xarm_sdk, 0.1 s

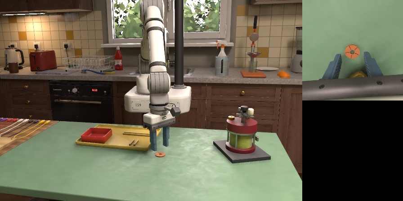R 635 135 40, -1 0 -100, 77 -64 -1, 46. Base. Camera 1568 271 438, -96 -17 -24, -17 99 -2
arm.set_servo_cartesian([634.6, 135.4, 40.1, -179.6, 0.2, 50.4])
arm.set_gripper_position(354)
base.move(0.0, 0.0, 0.0)

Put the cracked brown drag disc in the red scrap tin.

arm.set_servo_cartesian([634.5, 135.4, 21.5, -179.7, 0.2, 50.4])
base.move(0.1, 0.0, 0.0)
